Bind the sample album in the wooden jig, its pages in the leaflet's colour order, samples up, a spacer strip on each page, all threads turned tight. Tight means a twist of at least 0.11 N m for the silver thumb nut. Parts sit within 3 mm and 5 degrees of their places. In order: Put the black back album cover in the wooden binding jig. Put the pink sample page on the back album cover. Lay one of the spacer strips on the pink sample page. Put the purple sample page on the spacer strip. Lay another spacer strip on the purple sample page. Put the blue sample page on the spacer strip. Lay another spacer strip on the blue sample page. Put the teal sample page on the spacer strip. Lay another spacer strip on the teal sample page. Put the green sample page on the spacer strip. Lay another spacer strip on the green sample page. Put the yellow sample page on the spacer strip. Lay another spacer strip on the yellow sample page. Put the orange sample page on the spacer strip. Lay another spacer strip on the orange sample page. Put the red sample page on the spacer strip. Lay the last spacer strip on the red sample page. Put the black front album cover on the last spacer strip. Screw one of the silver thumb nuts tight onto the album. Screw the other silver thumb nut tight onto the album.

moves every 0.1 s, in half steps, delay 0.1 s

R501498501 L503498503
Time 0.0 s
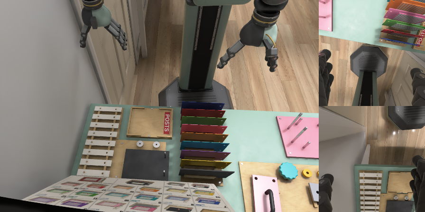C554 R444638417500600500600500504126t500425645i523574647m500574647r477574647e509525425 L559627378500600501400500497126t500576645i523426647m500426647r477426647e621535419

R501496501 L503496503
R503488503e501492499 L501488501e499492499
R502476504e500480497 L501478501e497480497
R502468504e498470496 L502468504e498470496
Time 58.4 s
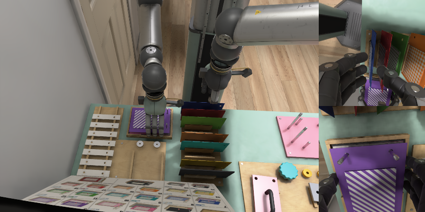C554 R490690368500600498495498400109t500436646i523567646m500562648r477568646e486621459 L537655372501599512493512401015t500517645i523484647m500484646r477484646e590552324

Ri500532486m500510499r500529488
Rt500495500i500522487m500509499r500518489
Rt500496499i500513490r500512490
Rt500497499
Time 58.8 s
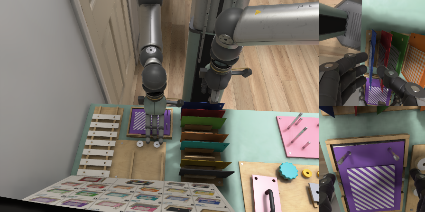C554 R490690368500600498495498400126t500427646i523599632m500574647r477596635e486621459 L537655372501599512493512401015t500517645i523484647m500484646r477484646e590552324

Ri500503497r500508493
R501490501t500498499 L493502502t500496500i500504500m500503500r500503500
R501476501r500504496 L477506503497500500500t500497499i500501500m500501500r500501500
R494460503500494500500 L454512508494500500500t500492497i500504499m500504499r500504499
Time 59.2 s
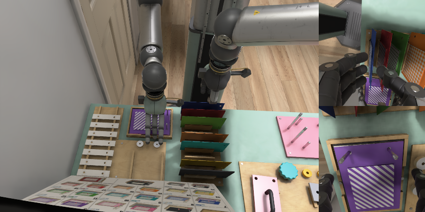C554 R490687368500600498495498400126t500425645i523602629m500574647r477602629e486621459 L534656372501599512493512401012t500515645i523486647m500486646r477486646e587553325

R480446506500482500500 L427518510492502500500t500498500i500502500m500502500r500502500
R462452508501462501500r500503497 L427528510493502502500t500496499i500502499m500502499r500502499e426516523
R442476509503438506500r500504496 L452540510496500502500t500493498i500504499m500504499r500504499
R434494509504424507500r500504496 L483542506t500501500i500500501m500499500r500499500
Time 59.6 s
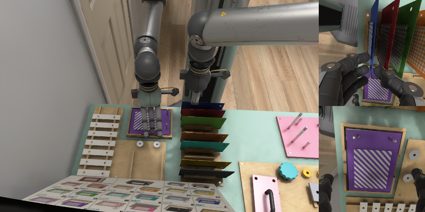C554 R482679369499600499523499403126t500425645i523602629m500574647r477599632e490621459 L521663374501600507492507401005t500511644i523489646m500488646r477488646e573557329

R432498510507422507500r500504496 L500534503t500503501i500499501m500500501r500500501
R432498510506424506500 L504520501
R432498510504426504500r500504496
R431498512506428503500
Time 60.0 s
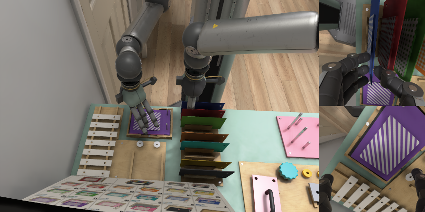C554 R466679371496600501574504433126t500425645i523602629m500574647r477599632e494622455 L520668374500600507492507401007t500513644i523488647m500488647r477488647e572561330

R428500512506432500500 L500500503
R430498510504436498500
R430498510504438498500r500504496
R432502510501446499500
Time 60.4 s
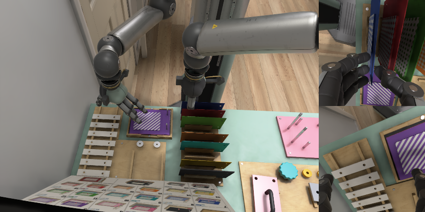C554 R450679373496600502597504477126t500425645i523602629m500574647r477599633e497623446 L520668374500600507492507401008t500513645i523488647m500488647r477488647e572561330

R442512511498456496500
R456520508497472494500r500504496
R483528503497498494500
R497522503498508496500
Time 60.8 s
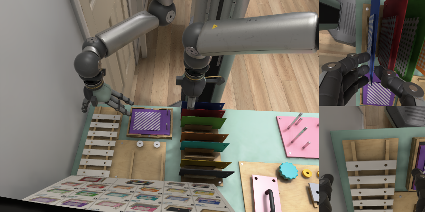C554 R441684374501600500600499496126t500425645i523602629m500574647r477598633e496623440 L520668374500600507492507401008t500513645i523488647m500488647r477488647e572561330

R503510503r500504496
R501500501
R501498501
hold
Rr500504496
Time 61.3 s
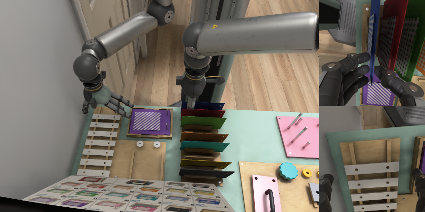C554 R441685374502600500600498494126t500425645i523602629m500574647r477598633e496623440 L520668374500600507492507401008t500513645i523488647m500488647r477488647e572561330

hold
L503498500
hold
Rr500504496
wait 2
R504512501t500504500m500496500r500505495 Lt500497501i500504500m500504500r500504500
R504526501t500507500m500493500 Lt500496501i500506500m500505500r500505500
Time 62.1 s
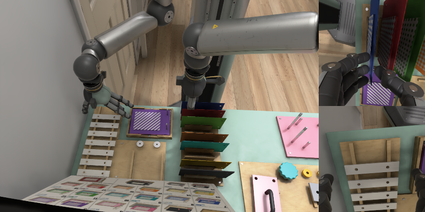C554 R441686374502600500600498494126t500425645i523602629m500574647r477597634e495623441 L520668374500600507492507401007t500513645i523488647m500489647r477489647e572561330

R501530501t500510500m500490500 Lm500505500r500505500
R503528500t500511500m500489500 Lt500494500i500506500m500505500r500505500
R501518501t500501501i500500501m500497501r500504496 Lt500496498i500502499m500502499r500502499
R501506501t500507502i500497503m500488502r500502498 Lt500490495i500505497m500504498r500504498
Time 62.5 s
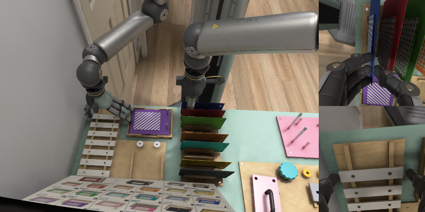C554 R441692374502600500600498494109t500436646i523602629m500562647r477598633e490623444 L520668374500600507492507401000t500510646i523493647m500493647r477493647e572561330

R503500500t500498499i500501500m500502499r500505496 Lt500485491i500508495m500507496r500507496
Rt500502499m500504499 Lt500484491i500509496m500508496r500508496
Rt500502500i500500499m500496500r500505496 Lt500484492m500509497
Rt500512502i500497503m500480502r500499500 Lm500508497
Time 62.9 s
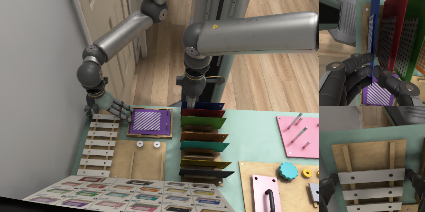C554 R441692374502600500600498494110t500436645i523601630m500563647r477601631e490623444 L520668374500600507492507401000t500508644i523494646m500494646r477494646e572561330

Rt500518502i500494505m500468501r500495504
Rt500519502i500493505r500494505
Rt500520502i500493505m500472500r500494505
Ri500493505r500494505
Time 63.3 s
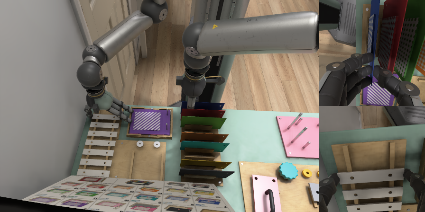C554 R441692374502600500600498494104t500437646i523593637m500559648r477596635e490623444 L520668374500600507492507401000t500508645i523494646m500494646r477494646e572561330

Ri500493504r500493505
R504498501t500518501i500493504m500473500
Rt500517501i500494504m500474500
Rt500516501i500493504m500475500r500497502
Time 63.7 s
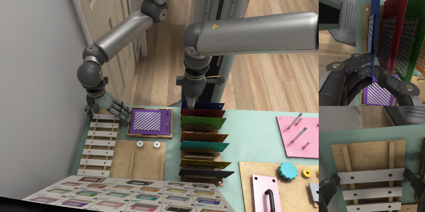C554 R442692374502600500600498494104t500437646i523588640m500559648r477589640e490623444 L520668374500600507492507401000t500508645i523494646m500494646r477494646e572561330

Rt500515502i500493504m500476501
Rt500514502i500495502m500479501
R500492500t500512502i500495502m500483501 L503492500
R501478501t500511501i500495502m500484501 L503480497
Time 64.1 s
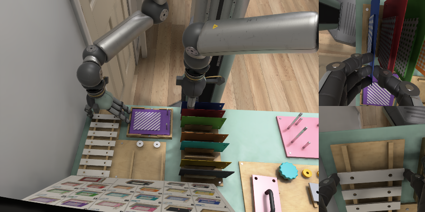C554 R442692374502600500600498494104t500437645i523583643m500559647r477588641e491623443 L520667374500600507492507401000t500508645i523494646m500494646r477494646e573561330

R511460500500508503500t500510501i500495503m500485501 L503460491507500498500
R531446499500522503500i500496502 L501436484523500497500
R554452496500534503500t500514502m500477501 L501414479531500499500
R573472492500542503500t500517502m500472501 L502400477530500498500
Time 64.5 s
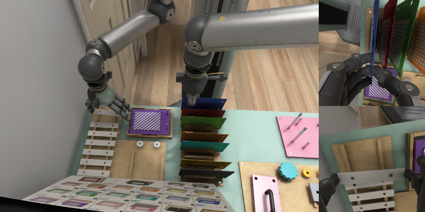C554 R448682373501600499598499479105t500437645i523578645m500560647r477587641e499622444 L520654370501598521493521403000t500508644i523494646m500494646r477494646e579553326

R585486492500548503500t500519502m500471500 L498400470523496499500e539440482
R588492492500550503500 L486408454514490505500
R588492492499552501500 L480430431512482511500
R586492491499556501500 L474458409512474517500
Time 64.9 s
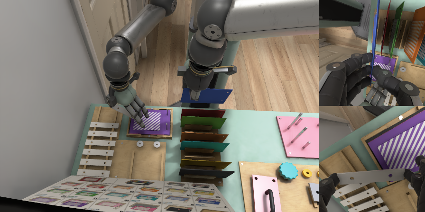C554 R466680371498600500583502444104t500437645i523577645m500559647r477587641e496622455 L518635360496594533499533406000t500508644i523494646m500494646r477494646e589542323

R590492489497562500500 L469474393512468520500
R589492488496568499500 L469480393512468520500
R586492491497572497500 L469480396512468520500
R588490492498576496500 L468478395513468521500
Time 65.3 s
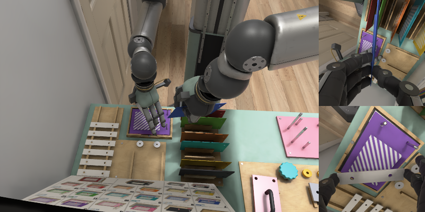C554 R486679369497600500545501411104t500437645i523577645m500559647r477587641e488622459 L510630336473588538516543411000t500508644i523494646m500494646r477494646e599544322

R579492492497572494500t500519502m500473501 L469478402512470520500e511508500
R568494493497568494500 L471480412509472517500e501506501
R548502496498550496500 L477486431507478513500e497508503
R524516498499524499500 L485492455504484510500
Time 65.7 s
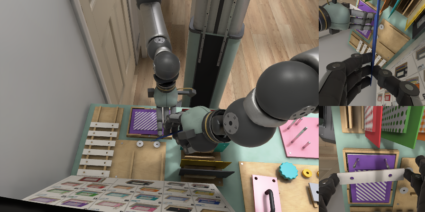C554 R501678367499600499497499400104t500437645i523577645m500559647r477587641e484622456 L503626316455581538527553420000t500508644i523494646m500494646r477494646e601546322

R509518503499508499500 L492494476503490506500
L498494493500496503500
R500500503
hold
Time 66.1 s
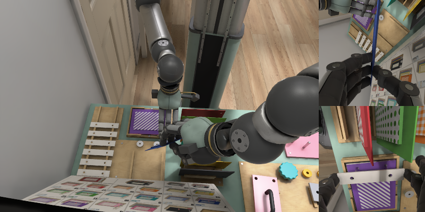C554 R502680367499600499494499400104t500437645i523577645m500559647r477587641e483622457 L502625313451579537529554421000t500508644i523494646m500494646r477494646e601547322

hold
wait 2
R499500501
L500498503
hold
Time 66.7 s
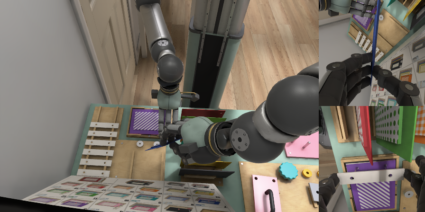C554 R501680367500600499494499400104t500437645i523577645m500559647r477587641e483622457 L502625313451579537529554421000t500508644i523494646m500494646r477494646e601547322

hold
R497500503
R494502503
R494504503
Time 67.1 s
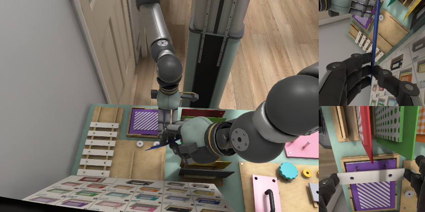C554 R501681367500600499494499400104t500437645i523577645m500559647r477587641e484622457 L502625313451579537529554421000t500508644i523494646m500494646r477494646e601547322

R499504501
hold
hold
R500500503
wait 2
Lt500486493i500509496m500509496
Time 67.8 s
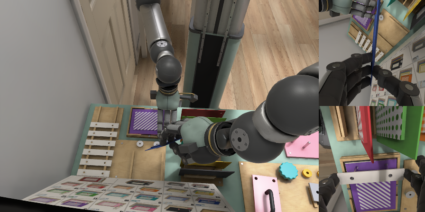C554 R501682367500600499494499400104t500437645i523577645m500559647r477587641e483622457 L502625313451579537529554421000t500508644i523494646m500494646r477494646e601547322

R499502501
R499506501
R500510500
R501514501
R501516501
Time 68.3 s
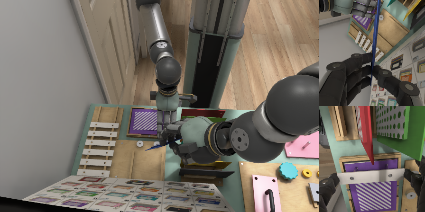C554 R500684367500600499494499400104t500437645i523577645m500559647r477587641e483622457 L502625313451579537529554421000t500508644i523494646m500494646r477494646e601547322

R500518503
R500518503
R500518503
R500514503
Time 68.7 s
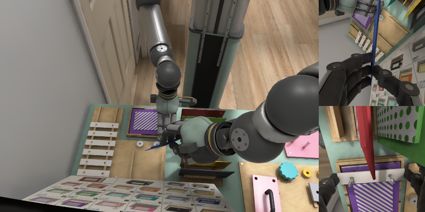C554 R500688367500600499494499400104t500437645i523577645m500559647r477587641e483622457 L502625313451579537529554421000t500508644i523494646m500494646r477494646e601547322

hold
R500500500
hold
hold
Rt500517502m500475501
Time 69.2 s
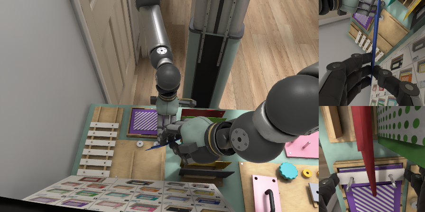C554 R500689367500600499494499400104t500437645i523577645m500559647r477587642e483622456 L502625313451579537529554421000t500508644i523494646m500494646r477494646e601547322

Rt500509503i500499500m500485503r500496502
Rt500502503i500498501m500496503r500494503
Rt500492501i500497501m500510500r500489504
Rt500489499m500510500r500493503
Ri500498501m500509499r500493503
Rt500493498m500508498
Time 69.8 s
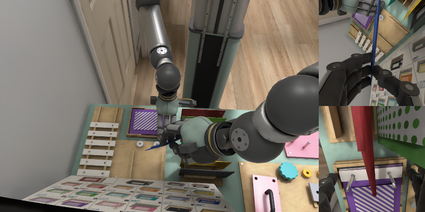C554 R500689367500600499494499400123t500428646i523575646m500569648r477577646e483622456 L502625313451579537529554421000t500508644i523494646m500494646r477494646e601547322

Rm500505499r500497501
hold
R500490503t500499500
R500476503
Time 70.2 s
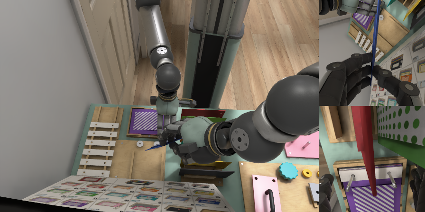C554 R500689367500600499494499400126t500425645i523574647m500574647r477574647e483622457 L502625313451579537529554421000t500508644i523494646m500494646r477494646e601547322

R500456497494496500500
R497432492486488500500
R492424482475482501500
R488434472459480500500
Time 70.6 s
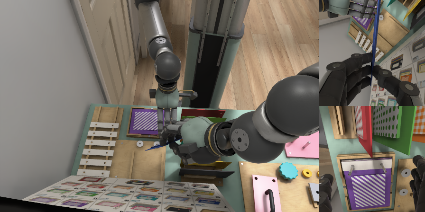C554 R500676365500599488502488401126t500424645i523574647m500574647r477574647e481621460 L502625313451579537529554421000t500508644i523494646m500494646r477494646e601547322

R486442465449478498500 L497502503501500501500
R485442464448476497500 L492508506503500503500
R486444462448472497500e521482553 L483516512504500507500
R486444462446468499500e514482544 L475528515509500511500
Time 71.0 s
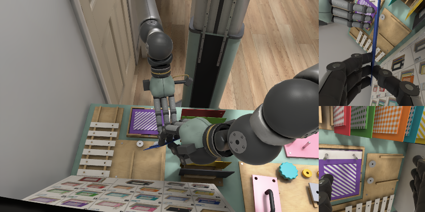C554 R496663355508587452519451415126t500424645i523574647m500574647r477574647e480617473 L500627314449577539527557422000t500508644i523494646m500494646r477494646e600549323

R485446464448464500500 L468536516512498514500
R483446462448460503500 L464538518513498515500
R488452461448458506500 L469532515509500514500
R492460456452460507500 L480520512504500510500
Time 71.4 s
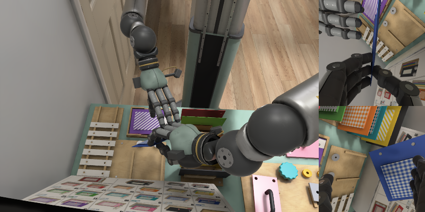C554 R494651346525563427541424449126t500424645i523574647m500574647r477574647e471614477 L492635317441568545521566428000t500508644i523494646m500494646r477494646e595558325

R498478459465468511500 L492510509503498506500
R508500466479480513500 L499502504
R512508478490490510500
R507504493497498506500
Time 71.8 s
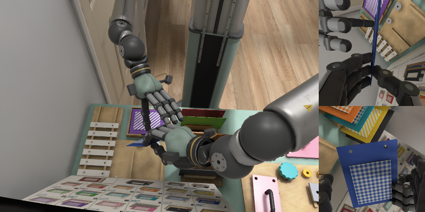C554 R494649338534552421554421471126t500424645i523574647m500574647r477574647e466615472 L491637318439566545520567429000t500508644i523494646m500494646r477494646e595560325

hold
hold
hold
hold
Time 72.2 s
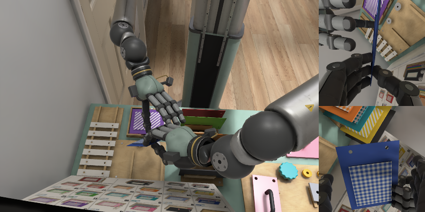C554 R494649338533552421555421471126t500424645i523574647m500574647r477574647e466615472 L491637318439566545520567429000t500508644i523494646m500494646r477494646e595560325

R508510480504502504500t500502500i500498500m500498500r500498500
R515520464509502508500t500505500i500495500m500495500r500495500
R512514473507502507500t500508500i500492500m500492500r500492500
Rt500510500i500490500m500490500r500490500
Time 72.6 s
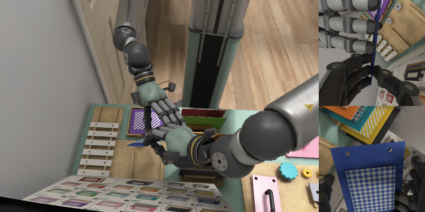C554 R496652333530557423557425467122t500429645i523569647m500569647r477569647e468617465 L491637318439566545520567429000t500508644i523494646m500494646r477494646e595560325

Rt500510500i500490500m500490500r500490500
Rt500502501i500501500m500501500r500501500
Rt500503501i500500501m500500501r500500501
Rt500506502i500499501m500499501r500499501
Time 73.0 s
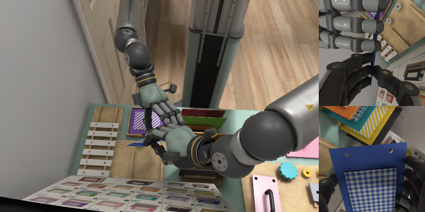C554 R496652333530557423558425467112t500435646i523564647m500564647r477564647e468617466 L491636318439566545520567429000t500508644i523494646m500494646r477494646e595560325

Rt500508501i500495500m500495500r500495500
Ri500496500m500496500r500496500
Rt500506501i500496500m500496500r500497500
Rt500507500r500496500
Ri500496500m500496500 Lm500510495r500507497
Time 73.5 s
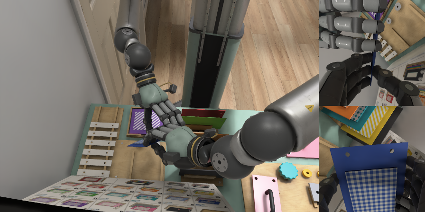C554 R496653333530557423558425467106t500438646i523561647m500561647r477561647e468617465 L491637318439566545520567429000t500508644i523494646m500494646r477494646e595560325

hold
Rt500508501i500496500m500496500 Lt500490495i500507497m500508496r500505498
Lt500496498i500502499m500502499r500502499
L500500503t500501500i500499500m500499500r500499500
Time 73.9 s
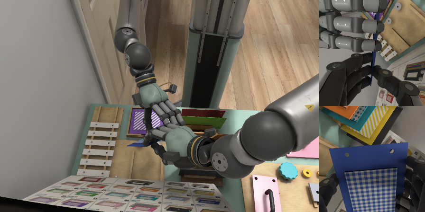C554 R496653333530557423558425467105t500438645i523561647m500561647r477561647e468617465 L491637318439566545520568429000t500508645i523494646m500494646r477494646e595560325

R500500503
L499500504t500501500i500499500m500499500r500499500
R500500503 Lt500501500m500499500r500499500
R500500503 L500502503t500503500i500497500m500497500r500497500
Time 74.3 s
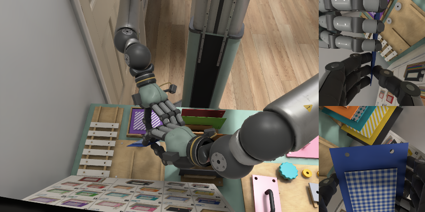C554 R496653333530557423557425467105t500438645i523561647m500561647r477561647e468617466 L490637318439566545520567429000t500510645i523492647m500492646r477492646e595560325

R500500503 Lt500508500i500493500m500493500r500493500
R497502503
R493510507 L507490498t500505500
R486518514503502500500 L515482495m500497500r500497500
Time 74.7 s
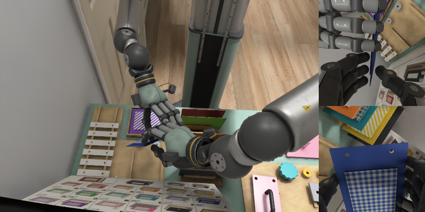C554 R495654334530557423557425467105t500438645i523561647m500561647r477561647e468617466 L491637318439566545520567429013t500516645i523486647m500486646r477486646e595560325

R485524527513510498500 L518476492
R487530540525520499500 L521476492500502500500i500499500
R491530550535530501500 L524488498496504496500
R499528554542536502500 L529506511491510492500
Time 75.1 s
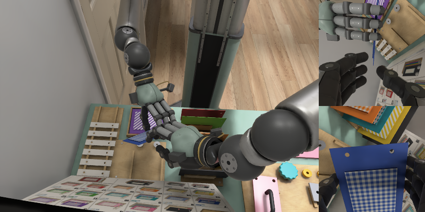C554 R492661341520569431551432447105t500438645i523561647m500561647r477561647e471616470 L495633316441567545520566428015t500517645i523485647m500485646r477485646e598557324

R501526554548540502500 L544522520483518483500
R503526555550542500500 L563532527475524477500
R501528554548542499500 L573540534468528473500
R500532555547540497500 L580544538465532470500
